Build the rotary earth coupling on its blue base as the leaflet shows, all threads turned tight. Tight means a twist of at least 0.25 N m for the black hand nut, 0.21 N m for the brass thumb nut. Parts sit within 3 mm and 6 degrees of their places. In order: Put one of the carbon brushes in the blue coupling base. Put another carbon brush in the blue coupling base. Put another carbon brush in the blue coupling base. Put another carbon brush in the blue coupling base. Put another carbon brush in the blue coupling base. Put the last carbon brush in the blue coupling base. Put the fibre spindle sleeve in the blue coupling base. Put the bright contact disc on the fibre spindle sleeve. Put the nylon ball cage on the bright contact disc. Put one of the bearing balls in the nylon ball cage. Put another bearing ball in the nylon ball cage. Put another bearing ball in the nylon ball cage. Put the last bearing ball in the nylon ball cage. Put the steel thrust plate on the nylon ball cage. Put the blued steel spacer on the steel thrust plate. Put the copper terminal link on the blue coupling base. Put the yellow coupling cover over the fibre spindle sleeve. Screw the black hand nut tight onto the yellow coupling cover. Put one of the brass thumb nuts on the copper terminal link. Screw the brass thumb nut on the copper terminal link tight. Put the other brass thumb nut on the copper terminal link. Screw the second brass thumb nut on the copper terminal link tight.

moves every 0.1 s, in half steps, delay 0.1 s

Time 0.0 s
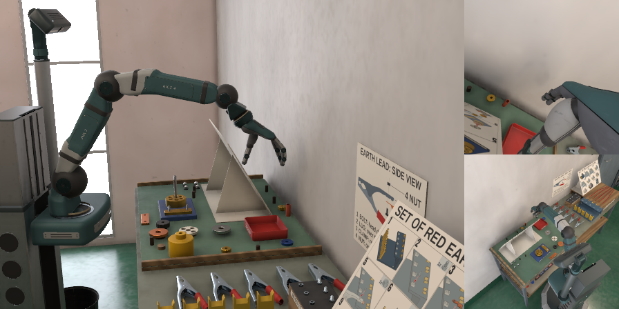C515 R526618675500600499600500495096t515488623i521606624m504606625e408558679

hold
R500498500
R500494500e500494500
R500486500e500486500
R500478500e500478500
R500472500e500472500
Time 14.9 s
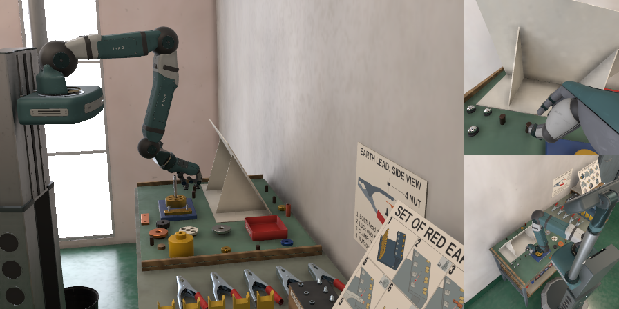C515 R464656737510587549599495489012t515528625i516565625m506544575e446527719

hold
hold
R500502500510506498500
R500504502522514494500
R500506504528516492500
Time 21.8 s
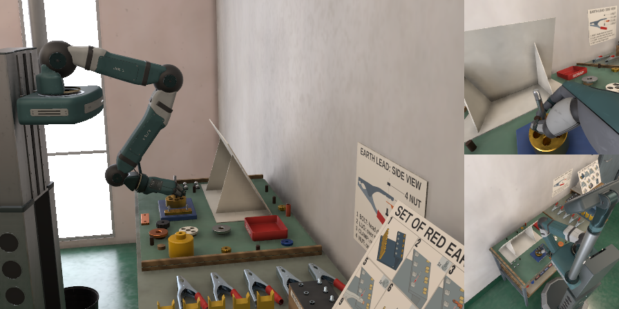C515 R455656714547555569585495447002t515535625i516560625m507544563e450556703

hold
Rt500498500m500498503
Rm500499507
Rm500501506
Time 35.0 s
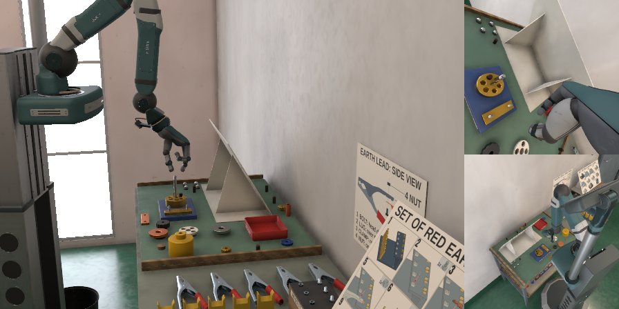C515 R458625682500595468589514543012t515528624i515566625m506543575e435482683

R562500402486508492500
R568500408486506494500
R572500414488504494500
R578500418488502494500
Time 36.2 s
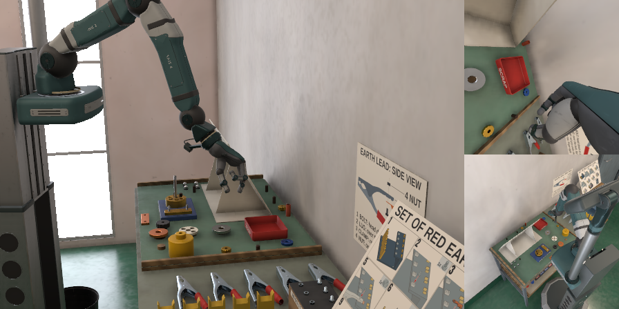C515 R504627631508584447593512534012t515528624i515566625m506543575e441496657

R556572454486498480500
R540588468486498478500
R526594480486498476500
R512588492488498478500
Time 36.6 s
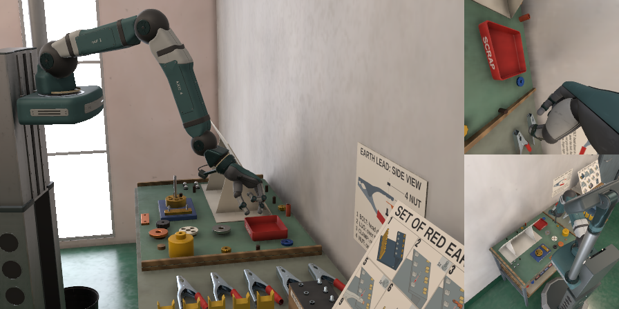C515 R516641620519577439594504534012t515528624i515566625m506543575e447516652

R504574498492500482500
R500544502496500488500
R498518504
hold
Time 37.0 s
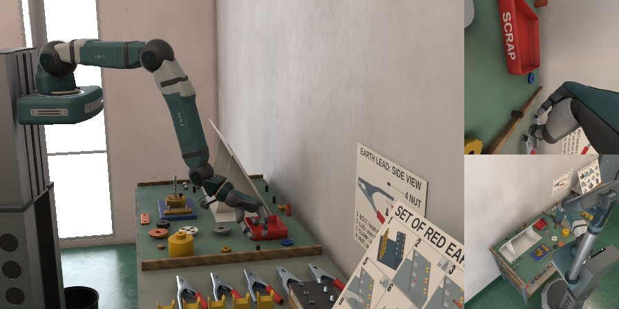C515 R518655618528571435594495535012t515528624i515566625m506543575e449534650

hold
hold
hold
R500516502
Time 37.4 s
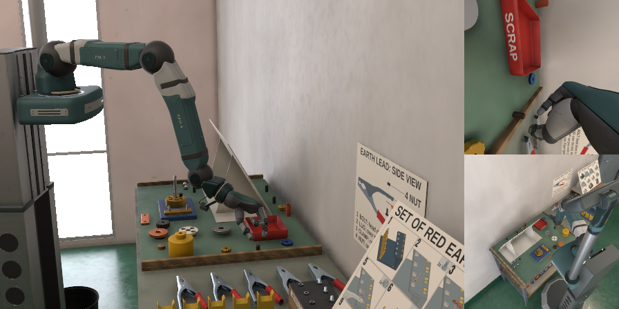C515 R518656618528570435594495535012t515528624i515566625m506543575e449535651

R500532502
R500538502
R500530500
R500518500
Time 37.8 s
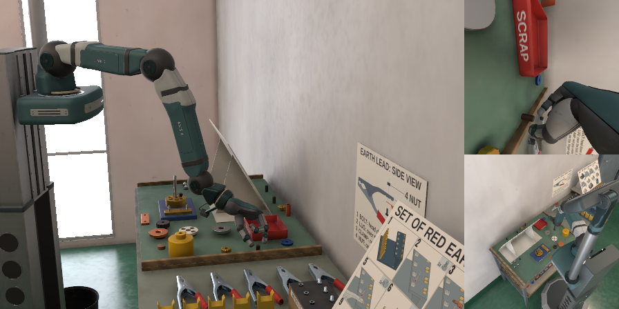C515 R518662618528570435594495535012t515528624i515566625m506543575e449540651

hold
R500500502
Rt500505500i500496500
hold
Ri500495500
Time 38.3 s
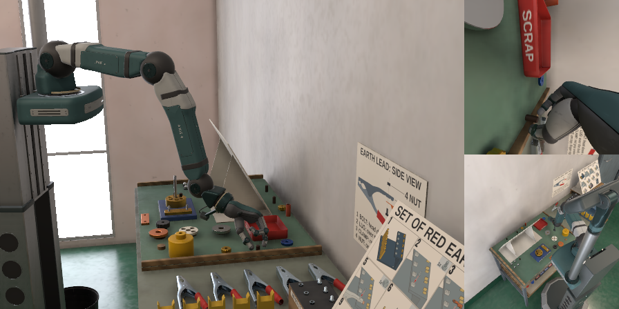C515 R518663618528570435594495535011t515528624i515565625m506543575e449542651

Rt500504500i500495500
Rt500503500i500495500
Rt500504500i500495500
Rt500502500
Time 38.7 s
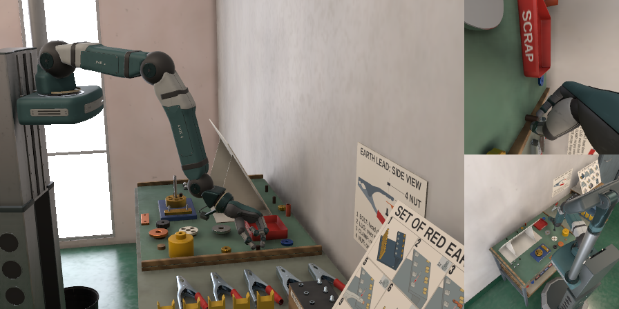C515 R518663618528570435594495535003t515534624i516559626m506543575e449542651

Rt501503499i501496499m500500499
Rt501507498i501493497m500500497
Ri501493497
Rt501509498i501492498m500500497
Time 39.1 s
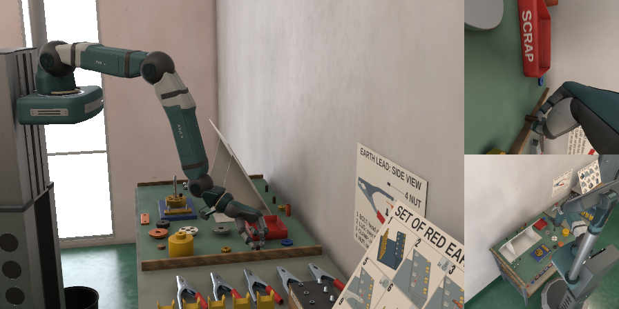C515 R518663618528570435594495535001t515534624i516557626m506543574e449542651

Rm500500497
Rm500500497
Rm500500497
hold
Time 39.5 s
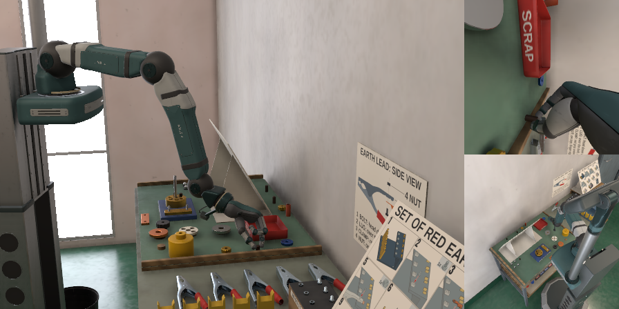C515 R518663618528570435594495535000t515535625i516557626m506544569e449542651

Ri501492497m500500497
hold
R498498502m500500497
R490486510500498500500
R478474524500496500500m500500497
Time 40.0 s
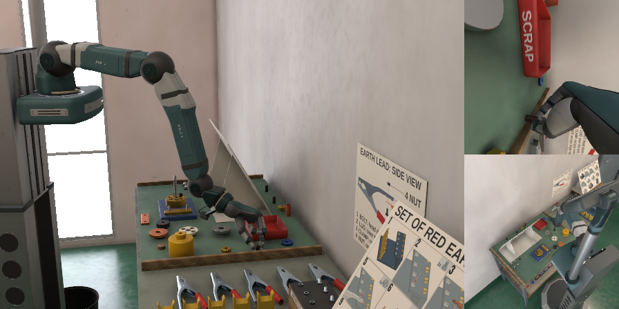C515 R518663619528570435594495535001t515535625i516557626m506544566e449542651

R458470548500494500500
R438476570500492500500
R428480580500490500500m500501499
R426480582500488500500
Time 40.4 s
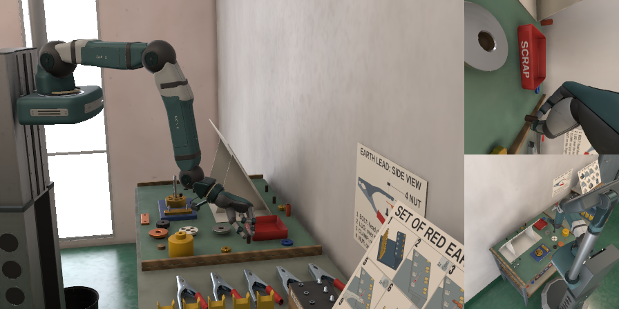C515 R510658628531570436592494539001t515535625i516557626m506544563e450533654

R424480582498486500500
R426480584498486500500
R424482584500484500500
R424480584500484500500
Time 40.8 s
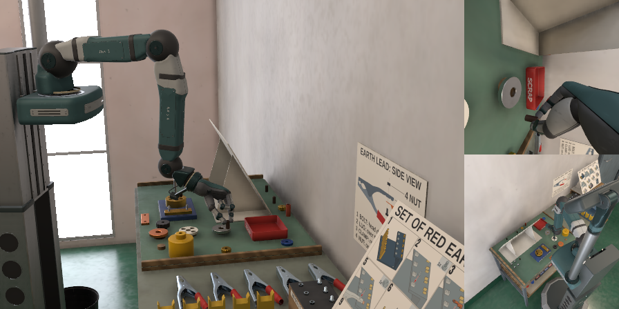C515 R495653646537570439588495547001t515535625i516557626m506545563e452527662

R424480584500482502500
R426480584500482500500
R424480584500480500500
R424482584500478500500
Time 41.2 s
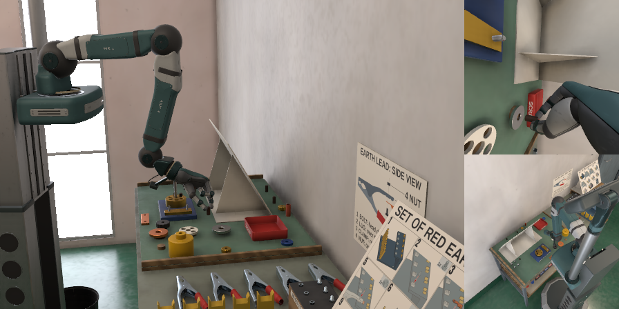C515 R480649664544570444582495558001t515535625i516557626m506545563e454524672

R424482584500476500500
R424482584500474500500
R424480584500472500500
R424480586500470500500
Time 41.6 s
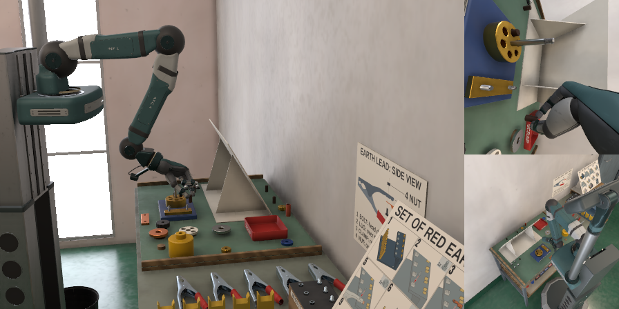C515 R464645681553570452571495571001t515535625i516557626m506545563e454525686

R424484586500466500500
R428490586500464500500
R444512584500466500500
R462536580502468500500
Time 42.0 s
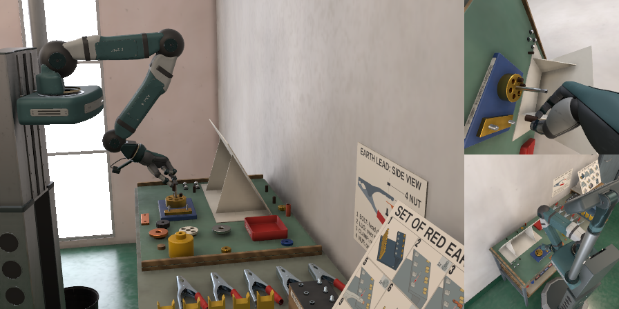C515 R450641700562570465552496585001t515535625i516557626m506545563e451529705

R484548562502478500500
R500542542502486500500
R504524522
hold
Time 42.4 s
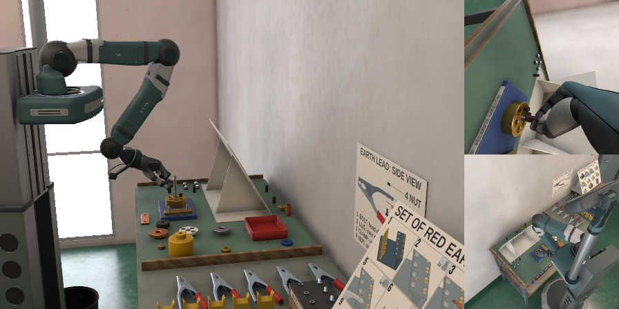C515 R446649713567570476538495592001t515535625i516557626m506545563e447537719

hold
R500500502
hold
R500506500
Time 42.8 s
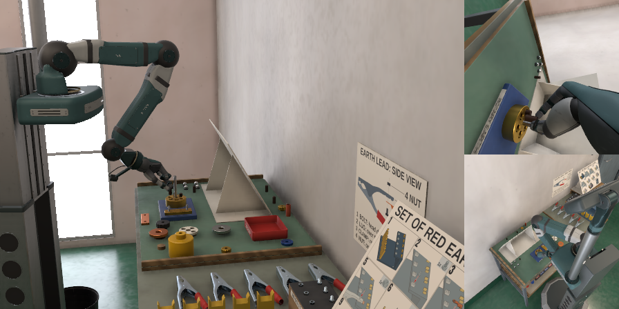C515 R446650714567570477537495593001t515535625i516557626m506545563e446538720

R500510500
R500512500
R500512500
R500512498
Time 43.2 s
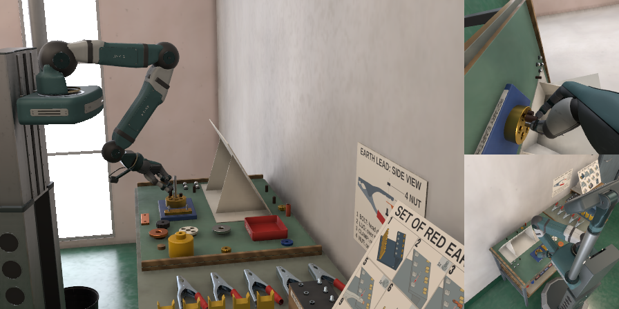C515 R446652714567570477537495593001t515535625i516557626m506545563e446540720

R500512500
R500508500
hold
hold
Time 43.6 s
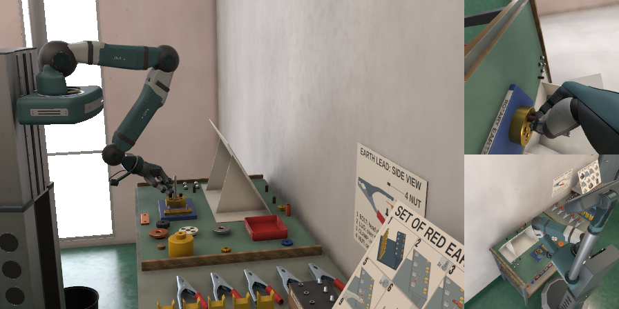C515 R446654714567570477537495593001t515535625i516557626m506545563e446542720

Rt501507498i501495498
Rt500502499i500498499
Rt500499500i500501500
Rt500497500i500503500
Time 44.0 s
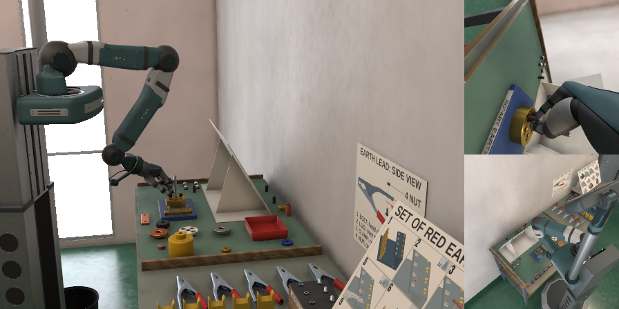C515 R446654714567570477537495593002t515534625i516557625m506545563e446542720

Rt500496500i499504500
hold
Rt500499500i499503500m500499503
Ri500502500m500499505
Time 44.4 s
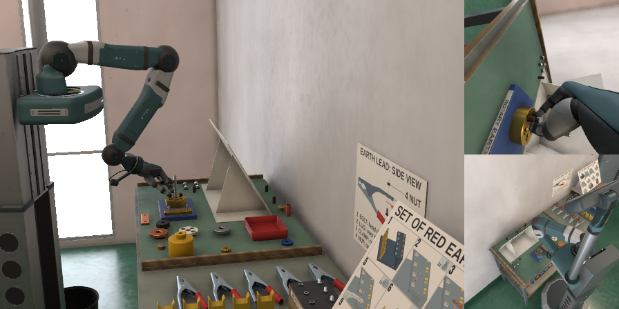C515 R446654714567570477537495593007t515531625i515561625m506545563e446542720

hold
Rm500500502
Rm500500501
hold
R500496502
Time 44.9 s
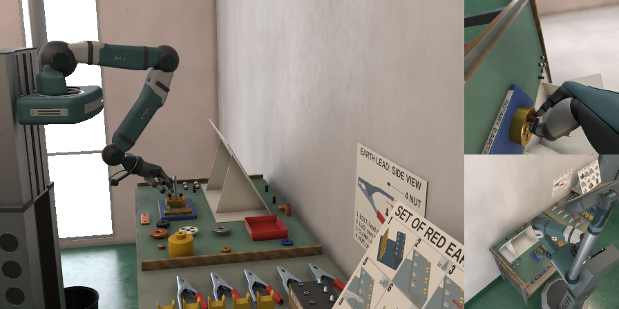C515 R446654714567570477537495593007t515531625i516562625m506544567e446542720

R500474508502500504500i499501500
R500454520506500510500t500496500i499504500m500500502
R500462540512502518500t500497500m500499503
R502486558516504526500m500499503
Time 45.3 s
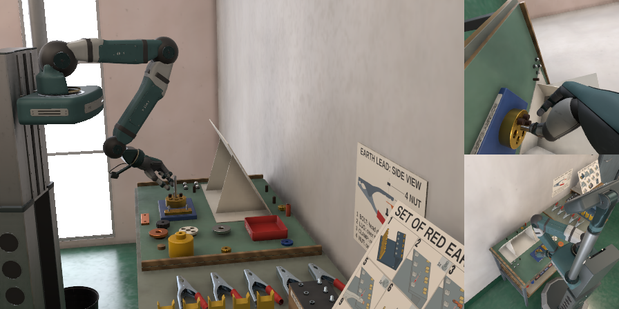C515 R446648717564574479537494593010t515529625i515564625m506543569e446535721

R518504576516508532500i500501500m500499503
R532512588516510532500m500500502
R544516592514510530500m500500502
R552516594512510526500m500501502
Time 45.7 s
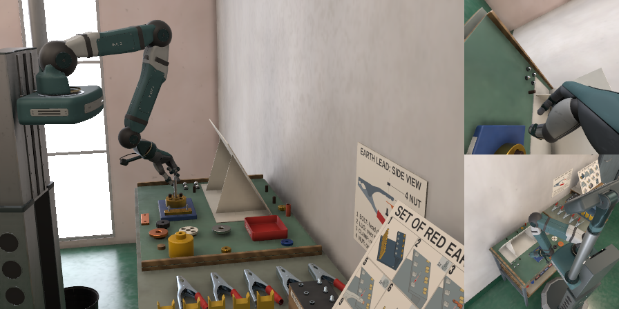C515 R450650733546588486544491589011t515528625i515566625m507542572e440522728

R556516592510512524500
R554516586508512522500
R546514572506510518500
R534510554504508514500
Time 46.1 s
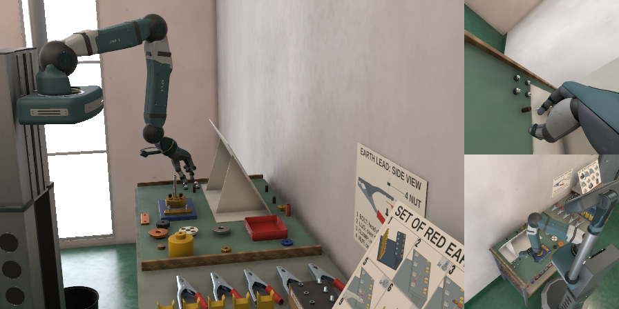C515 R461654751529595489553494585012t515528625i515566625m507543574e436517732

R518504532
R506500512502502502500
hold
hold
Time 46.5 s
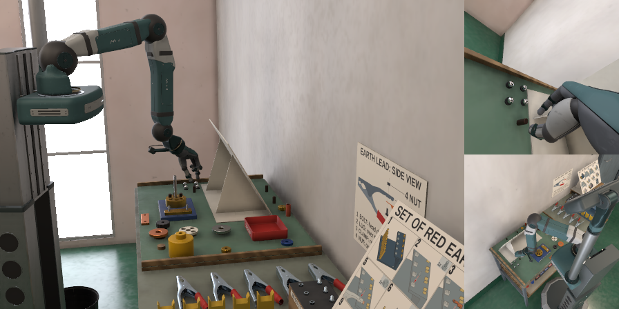C515 R465655757524596490556495583012t515528625i515566625m507543574e435517733

R498518500
R496534502
R496538502
R498530500
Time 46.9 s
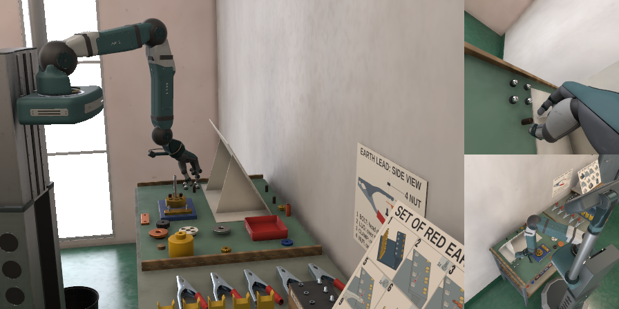C515 R464660757524596490556495583012t515528625i515566625m507543574e436520734

R498518500
hold
R500500500
Rt500506500i500495500
hold
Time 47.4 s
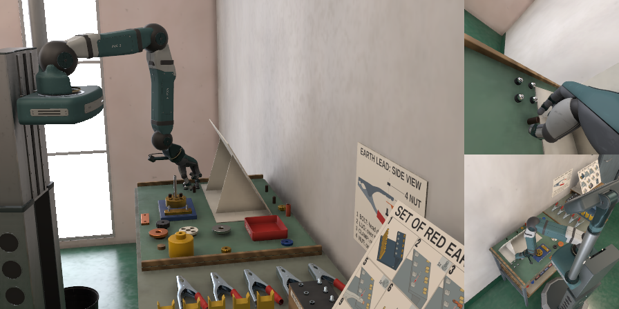C515 R464663757524596490555495583012t515528625i515566625m507543574e436525734

Ri500495500
Rt501505500i501494500
Rt500505500i501495500
Rt500505500i501494500
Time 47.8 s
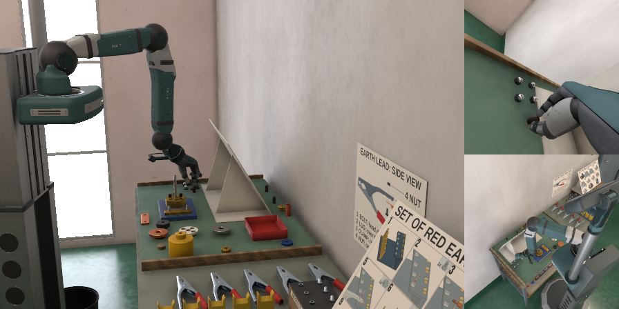C515 R464663757524596490555495583003t515534625i515561626m507543574e436525734

Rt500502499i500497499
Rt501506497i501493497m500500498
Rt501508497i501492497m500500497
Rm500500497
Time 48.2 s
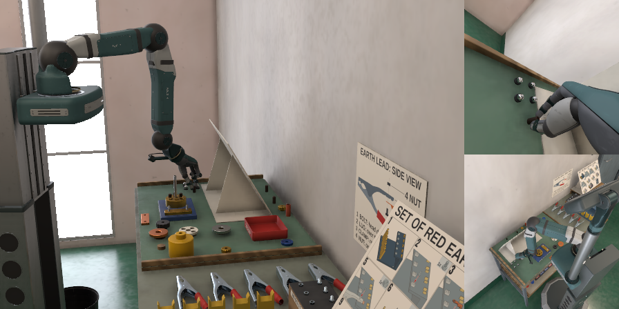C515 R464663757524596490555495583001t515535625i516558626m507543573e436525734

Rt501509498m500500497
Ri501492498m500500497
Rm500500497
hold
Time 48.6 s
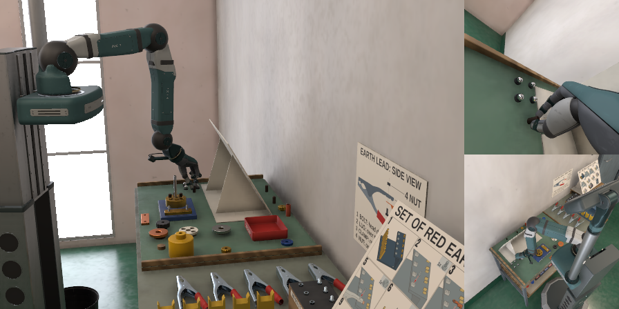C515 R464663757524596490555495583000t515536624i516558626m507544570e436525734

Rm500500497
R500496500
R500474500
R500446498m500500497
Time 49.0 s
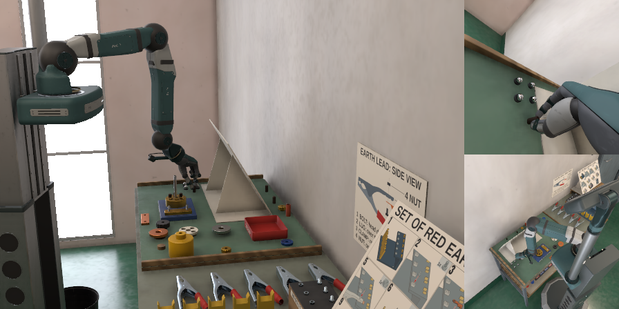C515 R464662757524596490555495583000t515536625i516558626m507544566e436524734

R502420494
R504408488500502500500
R508406474500506500500m500501499
R512414454500510500500
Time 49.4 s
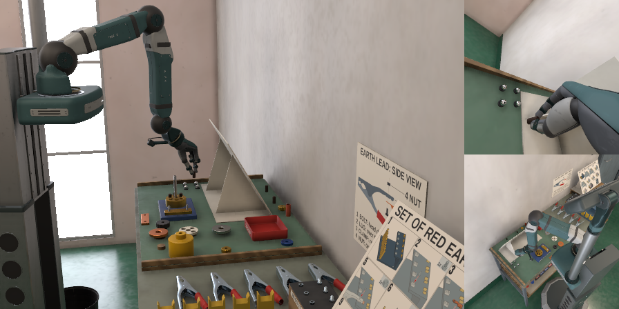C515 R465645755525596490556494582000t515536625i516558626m507544564e434510732

R516444426500516502500
R514476404500522502500
R502496394500522500500
R488500392500522500500
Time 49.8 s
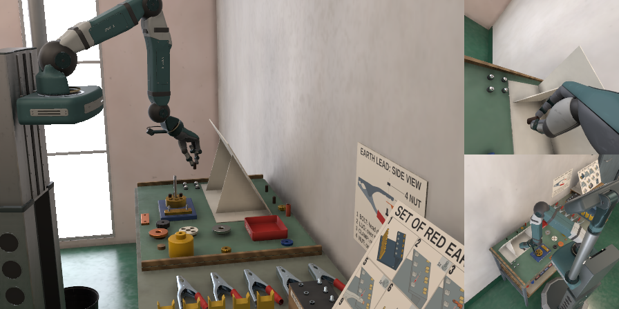C515 R467635740523597487566494574000t515536625i516558626m507545563e434497722

R474498392498522500500
R466496396498520500500
R466490406498520500500
R472488422500518500500
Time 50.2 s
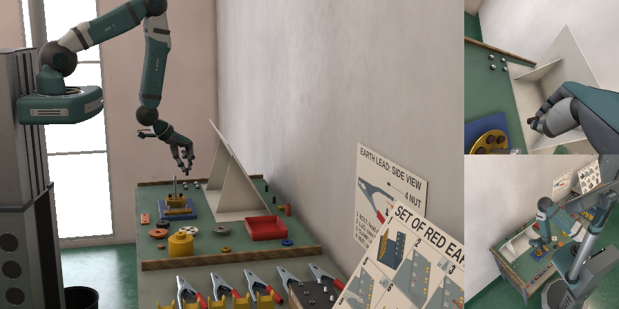C515 R460635718520596483577495564000t515536625i516558626m507545563e439497711

R484512452
R494542480498504500500
R502558494
R502558498
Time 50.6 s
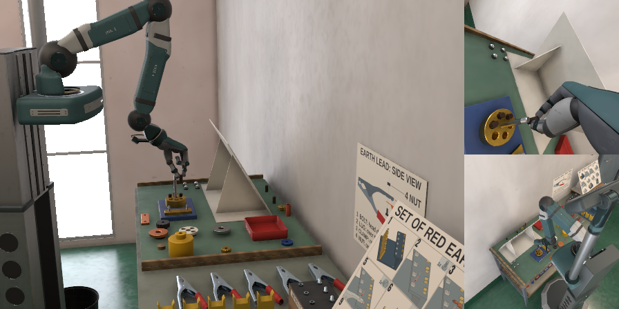C515 R457639710519596482581495559000t515536625i516558626m507545563e443501706

R500554498
R500548500
R500530500
hold
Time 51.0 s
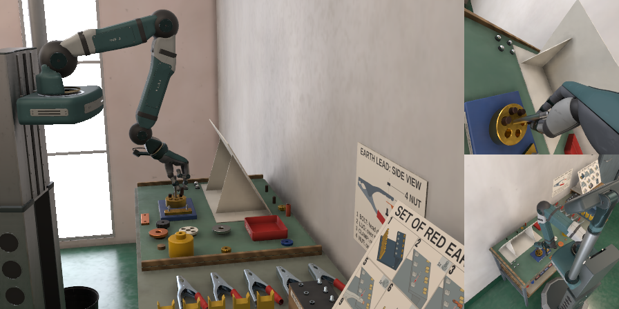C515 R457650710519596482581495559000t515536625i516558626m507545563e448513707

R500500500
hold
hold
R498504500
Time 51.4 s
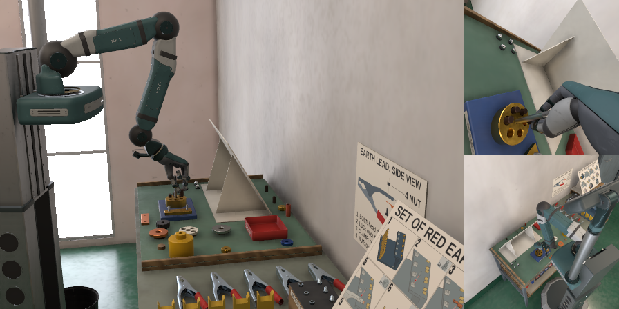C515 R457650710519596482581495559000t515536625i516558626m507545563e448515707

R496508500
R496512500
R498512500
R500512500
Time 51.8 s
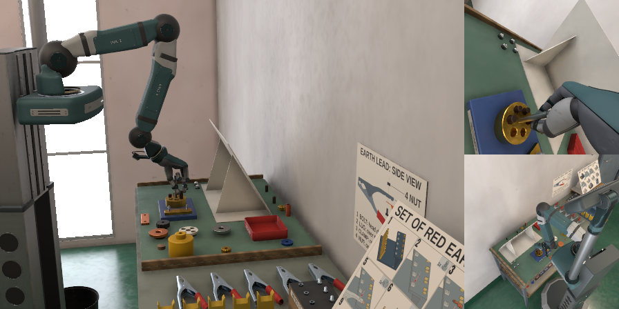C515 R456652710519596482581495559000t515536625i516558626m507545563e449517707

R500512500
R500512500
R500512500
hold
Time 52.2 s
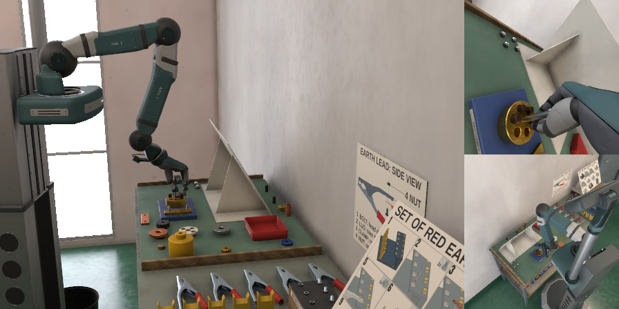C515 R457655710519596482581495559001t515536625i516558626m507545563e449520708

hold
hold
Rt501504499i501496499
Rt500499500i500499500
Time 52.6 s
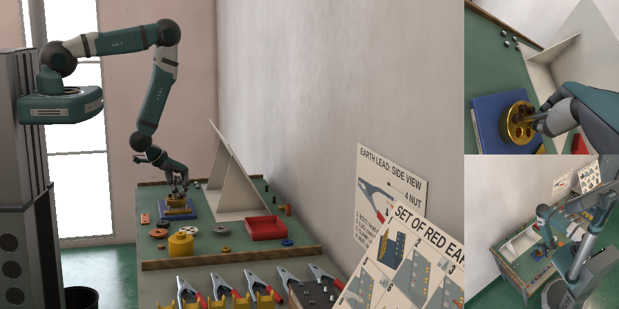C515 R457656710519596482581495559001t515536625i516558626m507545563e449520708

Rt500498500i500502500
Rt500496500i499504500
Rt500496500i499505500
Rt500497500
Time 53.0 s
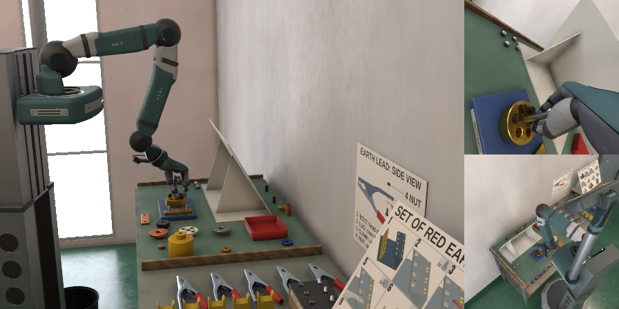C515 R457656710519596482581495559005t515533625i515561626m507545563e449520708

hold
hold
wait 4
R500488498
R498466498
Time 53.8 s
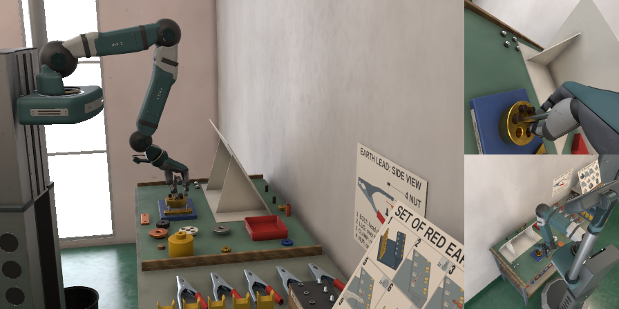C515 R457656710519597482581495559009t515530625i515564626m507545563e449520708

R498448498
R500442498m500500502
R502442500t500501499i500499499m500499505
R502444500m500499504
